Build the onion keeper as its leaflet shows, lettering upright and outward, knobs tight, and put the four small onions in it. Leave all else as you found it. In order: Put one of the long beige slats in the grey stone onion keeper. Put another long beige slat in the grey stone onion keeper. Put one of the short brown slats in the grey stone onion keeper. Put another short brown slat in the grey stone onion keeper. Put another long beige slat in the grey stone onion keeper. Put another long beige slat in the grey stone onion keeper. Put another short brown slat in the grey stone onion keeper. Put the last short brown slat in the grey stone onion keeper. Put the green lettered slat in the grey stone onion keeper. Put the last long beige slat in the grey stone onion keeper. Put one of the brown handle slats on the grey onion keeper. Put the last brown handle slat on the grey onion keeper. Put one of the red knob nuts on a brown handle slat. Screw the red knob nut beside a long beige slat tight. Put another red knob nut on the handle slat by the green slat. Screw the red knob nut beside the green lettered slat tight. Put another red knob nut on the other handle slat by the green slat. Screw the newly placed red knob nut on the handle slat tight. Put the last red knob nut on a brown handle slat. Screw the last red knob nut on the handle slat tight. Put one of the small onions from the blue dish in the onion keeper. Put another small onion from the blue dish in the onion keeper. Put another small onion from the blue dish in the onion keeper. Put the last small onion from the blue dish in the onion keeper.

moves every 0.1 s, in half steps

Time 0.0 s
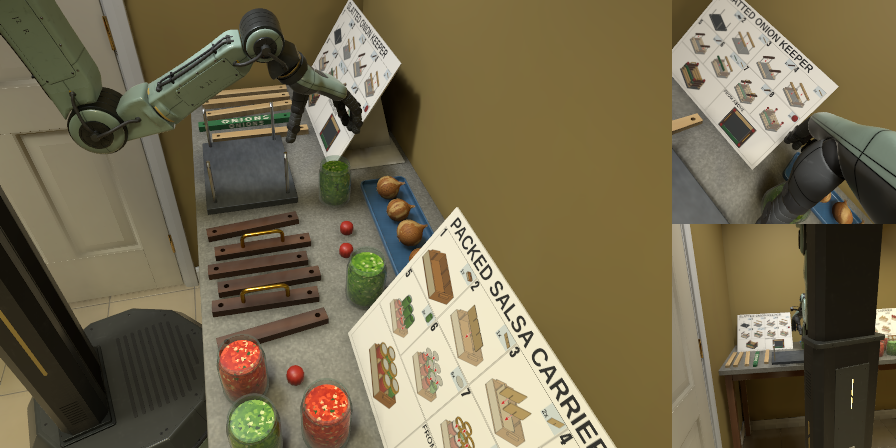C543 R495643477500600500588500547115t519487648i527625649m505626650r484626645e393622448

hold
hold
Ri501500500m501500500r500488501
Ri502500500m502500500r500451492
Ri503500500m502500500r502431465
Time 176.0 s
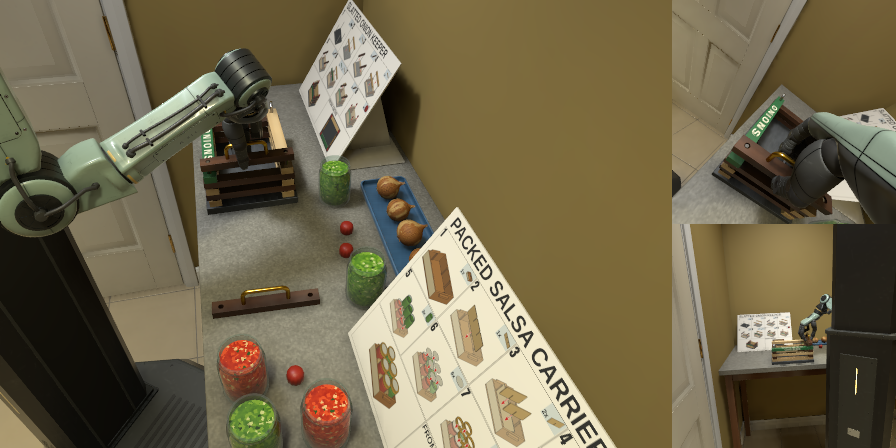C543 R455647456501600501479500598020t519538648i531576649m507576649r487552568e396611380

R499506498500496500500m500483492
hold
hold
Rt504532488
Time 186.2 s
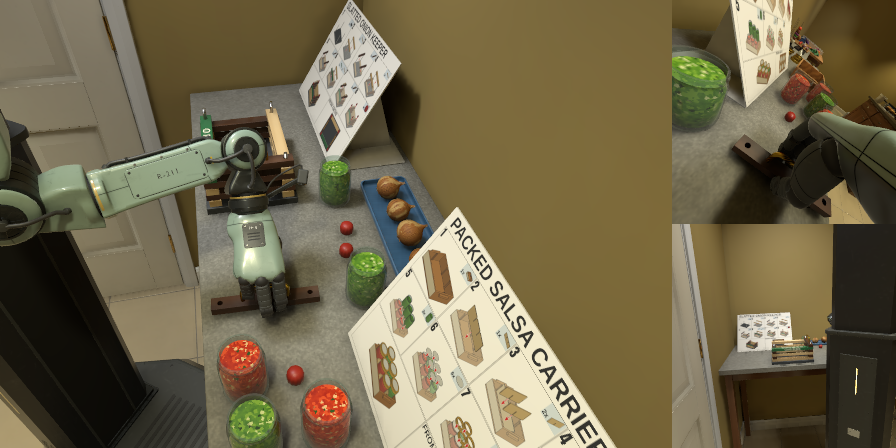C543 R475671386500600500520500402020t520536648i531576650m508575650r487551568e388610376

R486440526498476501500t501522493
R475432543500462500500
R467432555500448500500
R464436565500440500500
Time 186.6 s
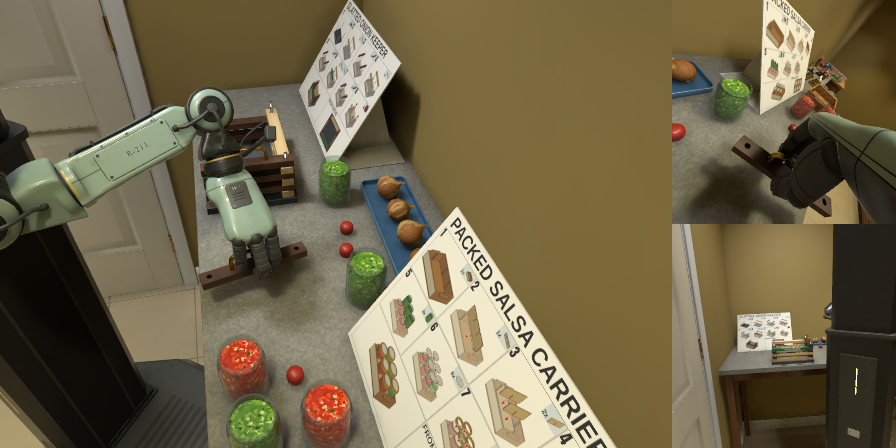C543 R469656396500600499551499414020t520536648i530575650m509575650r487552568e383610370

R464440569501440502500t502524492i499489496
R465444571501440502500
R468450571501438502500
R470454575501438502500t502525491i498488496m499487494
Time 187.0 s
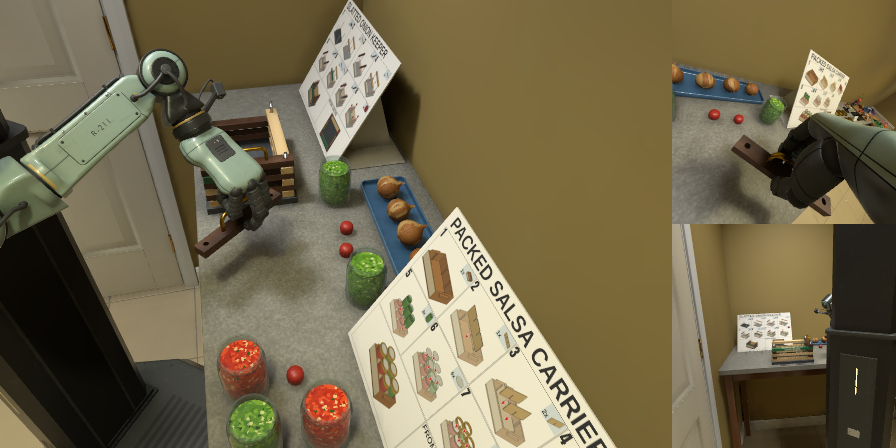C543 R462644412500600498584499446020t520536648i531575649m509575650r487552568e380608362

R469456576501438502500t502526491
R470458578504438502500t502527491m498486494
R473464578504438502500t502527490i498487496
R476468580501438502500
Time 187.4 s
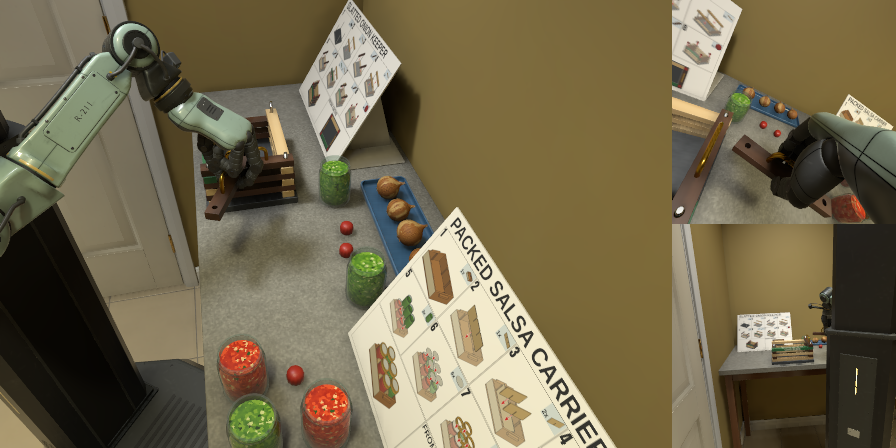C543 R455636429500600499600500490020t519536648i530576650m507575650r487552568e383608359

R476470583501438502500
R477472585503438501500
R477478585503438501500
R478482586501438502500
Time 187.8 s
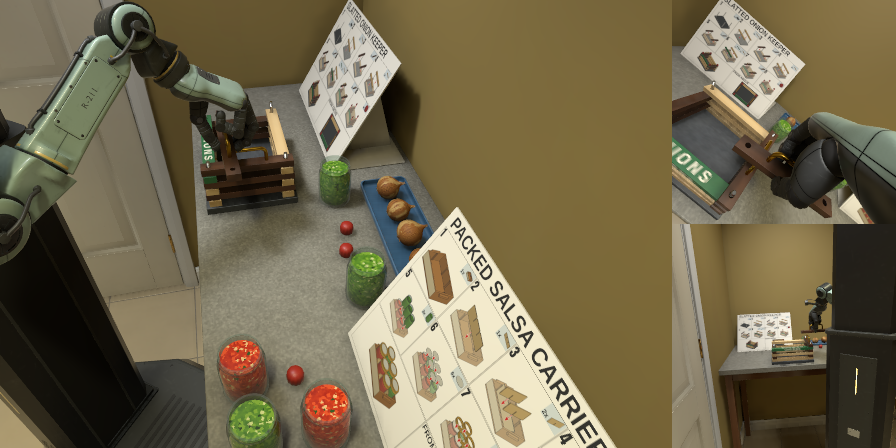C543 R450630448501600498593500537020t519536648i530576650m507575650r487552568e387609363

R481486587501438502500
R483490590504438502500
R484494592504438502500
R487496593503438501500
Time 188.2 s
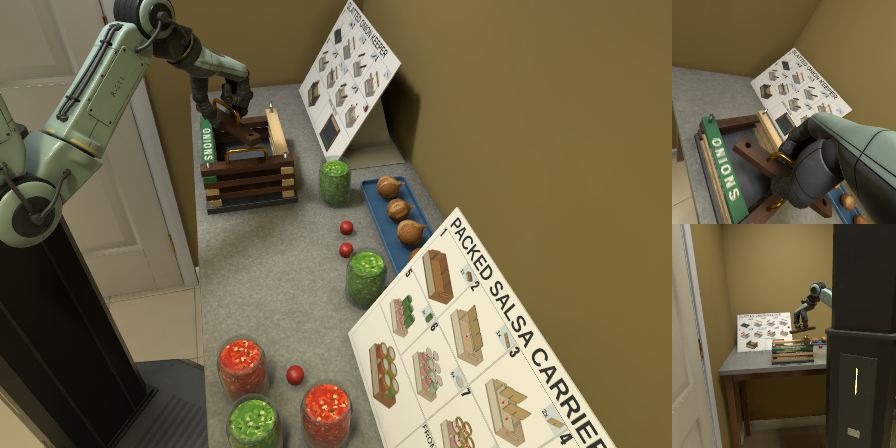C543 R446629465500600499570501571020t519536648i530576650m507575650r487552568e392610374

R488500594503438501500
R488504594501438502500
R489508596501438502500
R491512599503438501500
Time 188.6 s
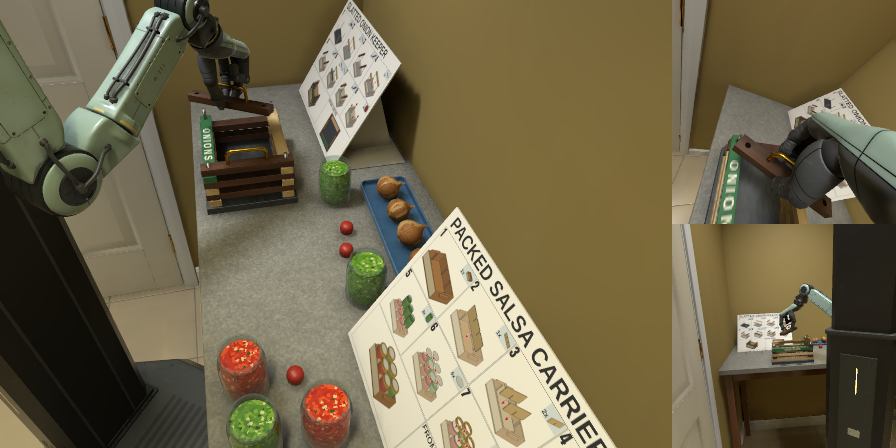C543 R443630489501600498524501597020t519536648i530576650m507575650r487552568e401610389

R492516601503440501500
R494520595504444502500
R496522584504450502500
R498520562503462501500
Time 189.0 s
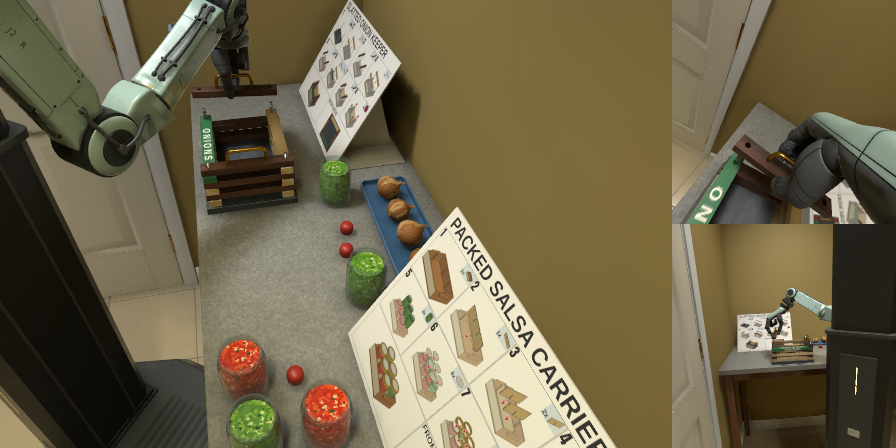C543 R442635508501600499483501599020t519536648i530576650m507575650r487552568e411605407

R498516533501480502500
R498510511501492502500
hold
R500500500
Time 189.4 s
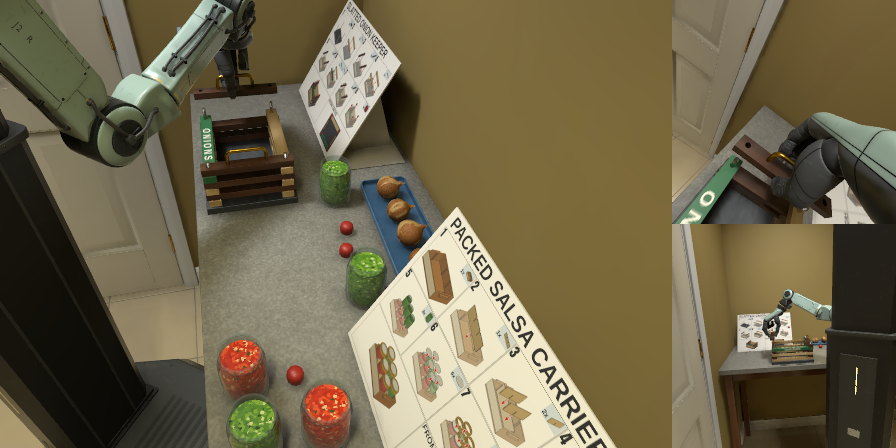C543 R442637511500600499477501597020t519536648i530576650m507575650r487552568e413604411

hold
hold
hold
R502510492502498499500
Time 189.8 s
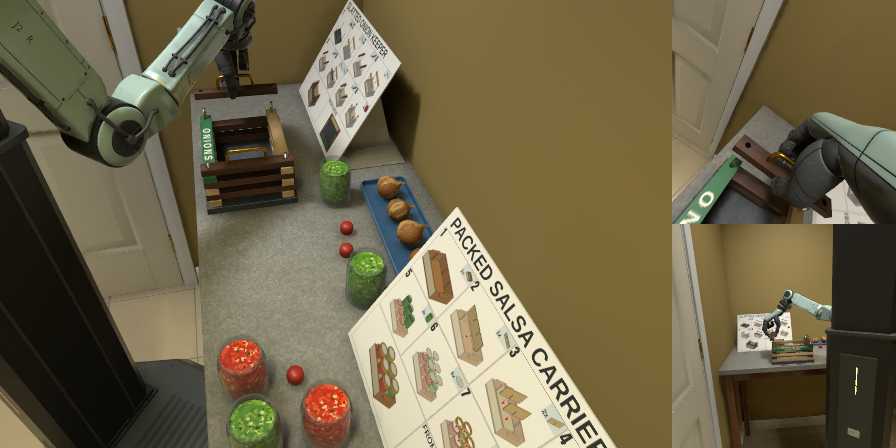C543 R442637511500600499477501597020t519536648i530576650m507575650r487552568e413604411

R503520486503494501500
R501522490t501526491m500486494
R501520497
R500518500
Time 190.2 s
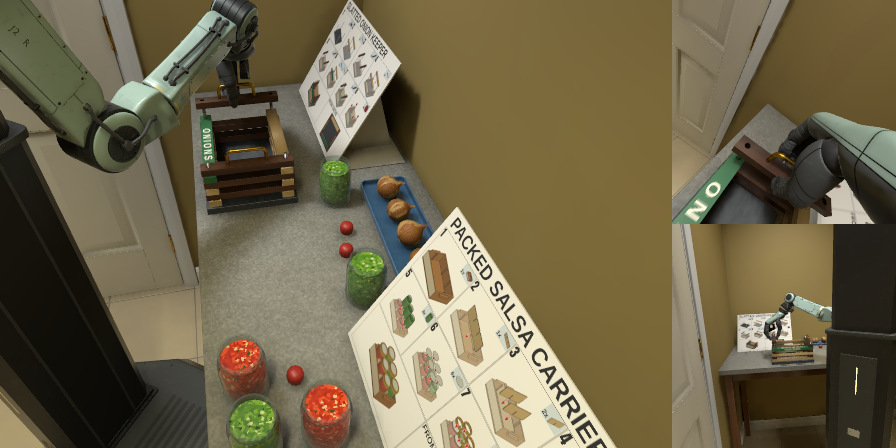C543 R442642509500600501474499597020t519536648i530575650m508575650r487552568e413605409

R500512500
R499510498
R499508498t501525492i499488496
R500506500
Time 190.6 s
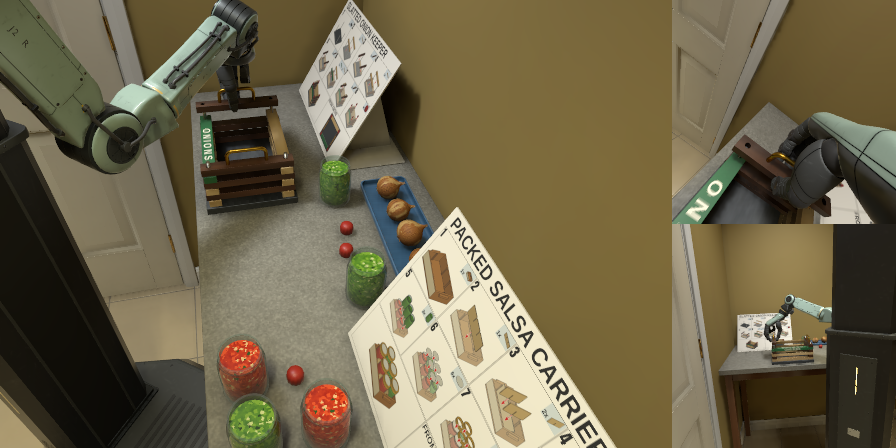C543 R442644509500600501475499597020t519536648i530576650m508575650r487552568e412605408

hold
hold
Rt501524492m499487495
hold
R499504498501494497500
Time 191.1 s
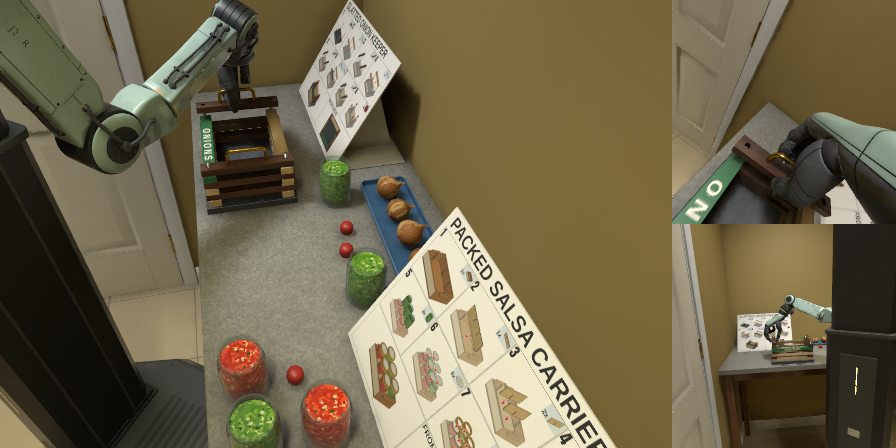C543 R442645509500600501475499597020t519536648i531575650m508575650r487552568e412605408

R499508498499492496500
R500508500499504498500
R502506499500516500500
R499508498500508500500
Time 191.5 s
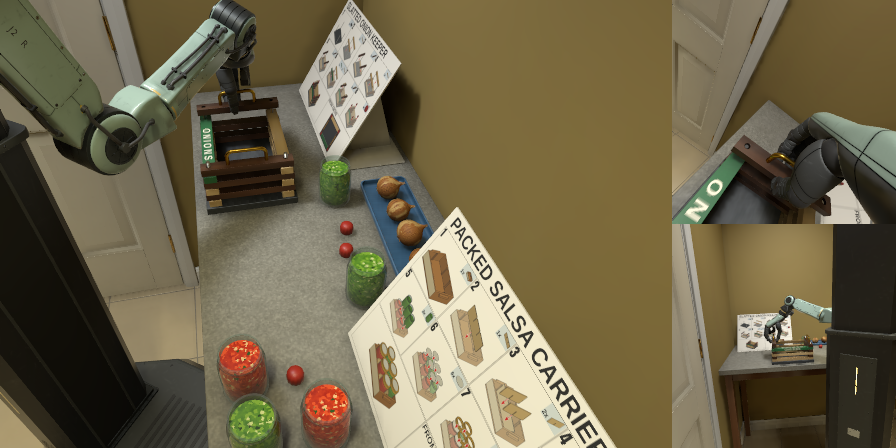C543 R442646509501600500477500597020t519536648i531575649m508575650r487552568e411605407

R500510500502496499500
R500504500500494500500
hold
hold
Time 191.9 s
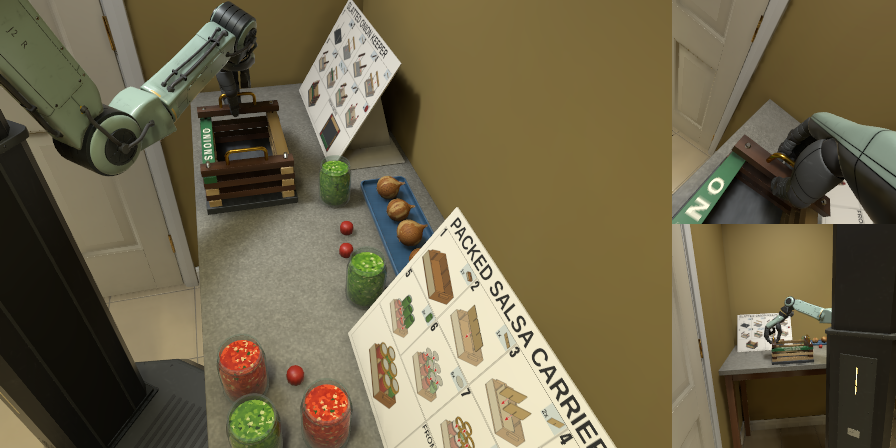C543 R442647509501600500475500597020t519536648i531575649m508575650r487552568e411605407

hold
hold
R500504500
R500510500
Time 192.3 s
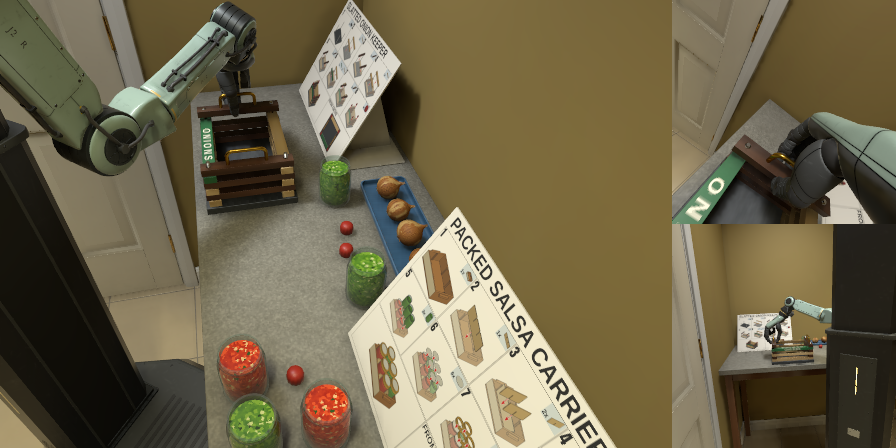C543 R442647509501600500475500597020t519536648i531575649m508575650r487552568e411605407

R499510498
R499508498t501518495i499492498m500490496
Rt500506499i500497500m500497499
Rt500499500i500501500m500501500
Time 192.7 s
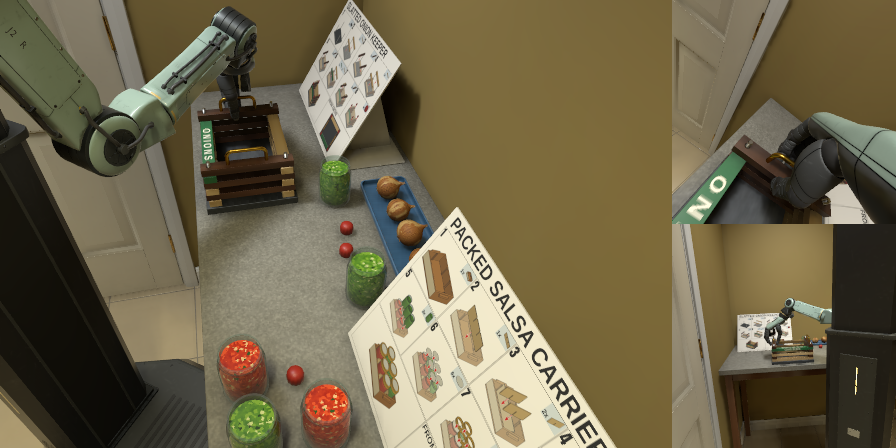C543 R442650509501600500475500597021t519536648i531576650m508575650r487552568e411605407

hold
Rm500501500
Rt500500499i500501500
Rt500498500i500503500m500503500
Rt500494500i500506500m500507500r500498503
Rm500506499r500499506
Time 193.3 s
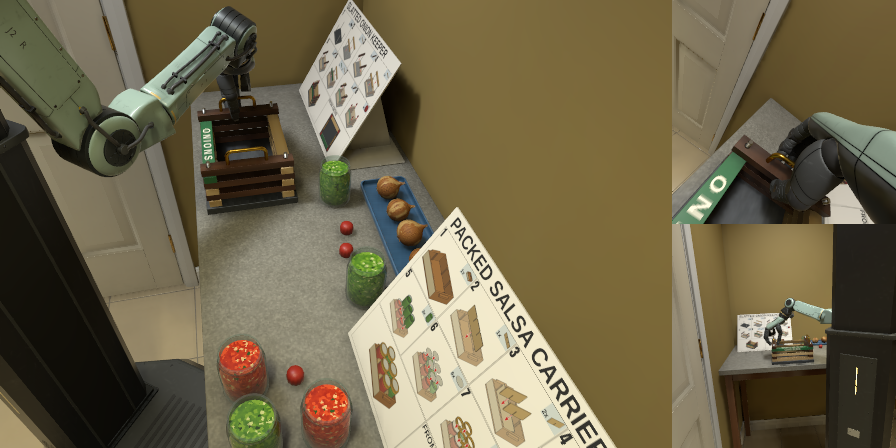C543 R442650509501600500475500597030t519531648i531580650m508580650r487551569e411605407

Rt500498500r500499506
Rr500499506
Rr500498505
Rr500498504
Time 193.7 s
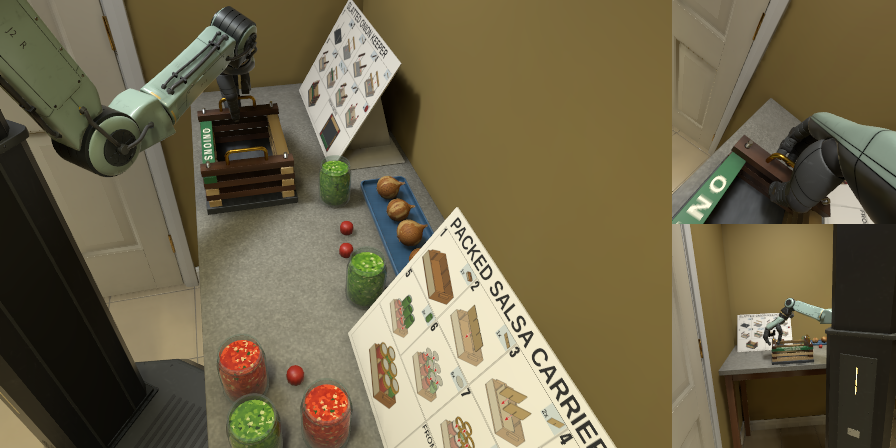C543 R442649509501600500475500597036t519529648i531583650m508584650r487549577e411605407

Rr500499503
Rm500499500
R500498500
R500482500
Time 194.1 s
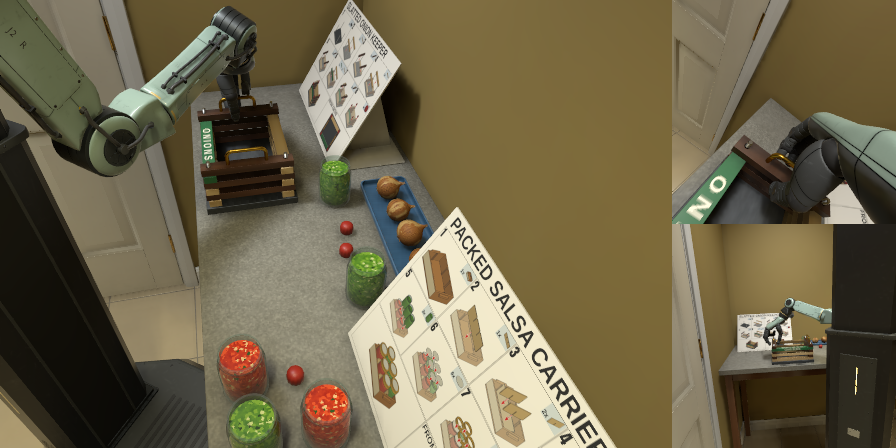C543 R442649509501600500475500597035t519529648i531583650m508583649r487548580e411605407

R500462500
R500438500
R502418496500502500500t500498500i500502500m500502500
R509420482500510500500
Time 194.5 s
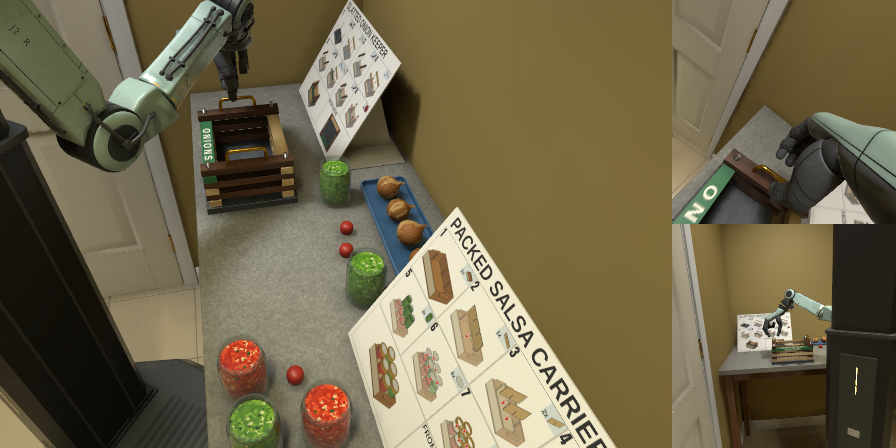C543 R442636509502600501476499597036t519529648i531584650m508583649r487548580e412605409

R518432462498522501500
R529450435498538501500
R541466413500548500500
R549480403500550500500
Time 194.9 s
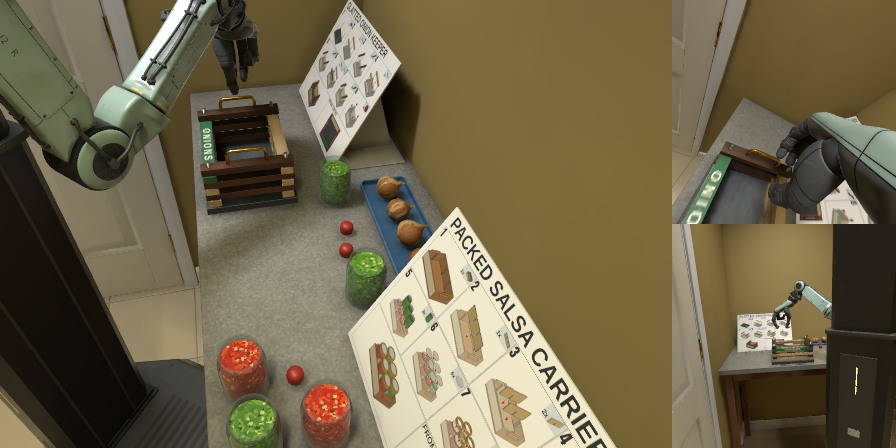C543 R450624493502600501507498600039t519527648i531585650m508585650r487548580e410607401

R554488404498548501500
R558498406498546501500
R560508410498542501500
R564516412497538499500
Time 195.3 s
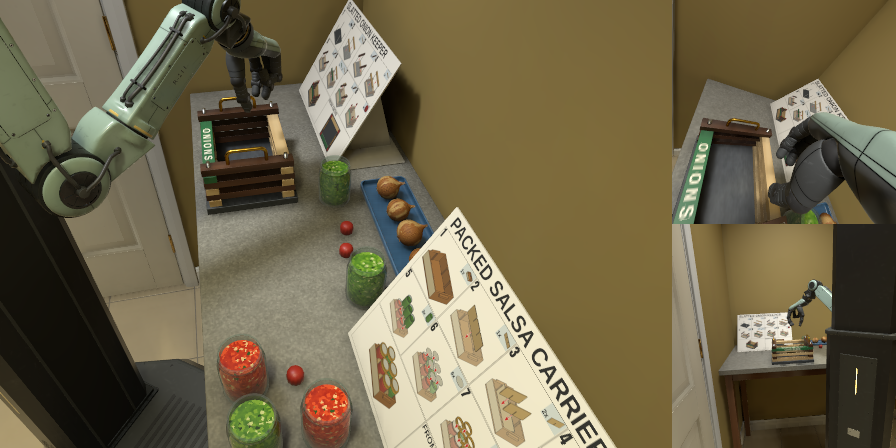C543 R463624473501600501539498592039t519527648i531585650m508585650r487548580e404610389

R569524416497532499500
R570534420497528499500
R571544426497524499500
R573552433497520499500
